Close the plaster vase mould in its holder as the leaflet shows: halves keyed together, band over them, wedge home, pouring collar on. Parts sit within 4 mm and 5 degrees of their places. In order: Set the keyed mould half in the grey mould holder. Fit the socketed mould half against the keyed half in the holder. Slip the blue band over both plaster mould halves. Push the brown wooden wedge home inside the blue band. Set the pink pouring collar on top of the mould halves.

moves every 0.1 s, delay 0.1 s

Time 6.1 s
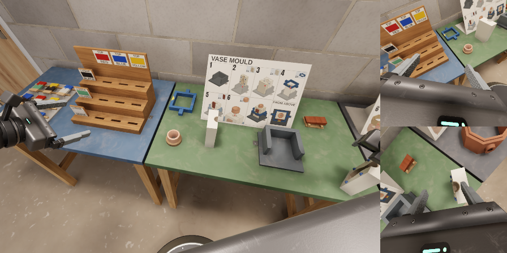C551 R640625322543582537565500424080e648527267 L413599336545551573566536434110e345586242

R498500469
R498499466501499500500
R499499473
R499500485e497490489
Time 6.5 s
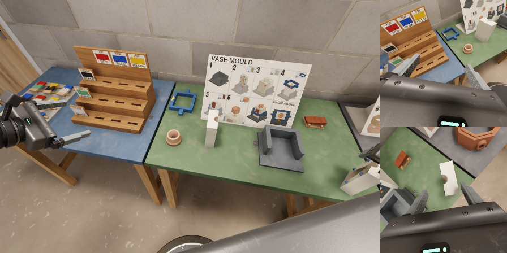C551 R639625310543582538566500425080e647522258 L413599336545551573566536434110e345586242

R498502491499500501500e493483504
R498503491e484468521
R500500493e476459537
R503502498e481474537
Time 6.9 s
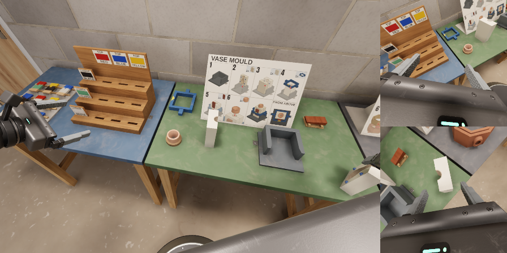C551 R639625306543582537566500425080e641511265 L413599336545551573566536434110e345585242

R506510505e496499521
R511521510e508520508
R515528512501500500474e513529505
R515529512
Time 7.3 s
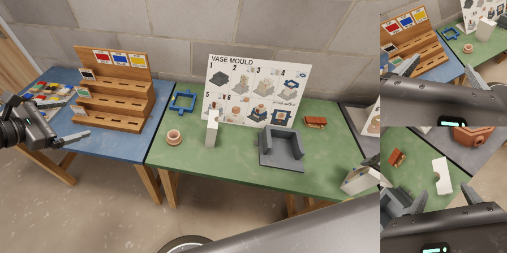C551 R643632310543582538566500425080e642515272 L413599336545551573566536434110e345586242

R512526511
R509520509
R507515506
R504509504
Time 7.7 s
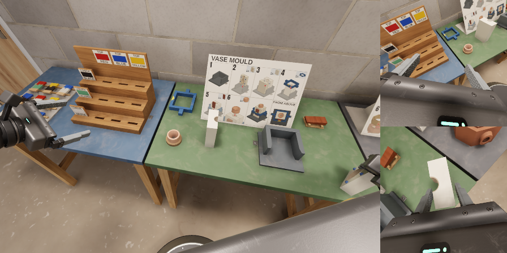C551 R647641313543582538566500425054e646524273 L413599336545551573566536434110e345585242

R502504502
hold
hold
R499499499500500500460
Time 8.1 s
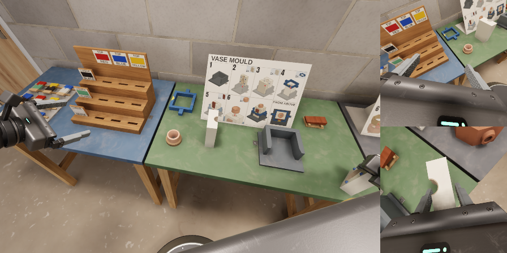C551 R648642314543582538566500425054e646525274 L413599336545551573566536434110e345585242

R500500499500500500460
R500500500500500500460
R500500500500500500490
R500500500500500500490
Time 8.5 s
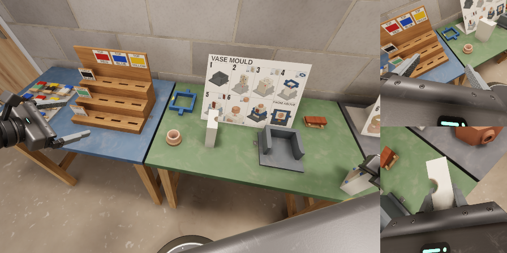C551 R648642314543582538566500425040e646525274 L413599336545551573566536434110e345585242

R500496500500500500490
R500491500
R501482501
R500474500
R499471499
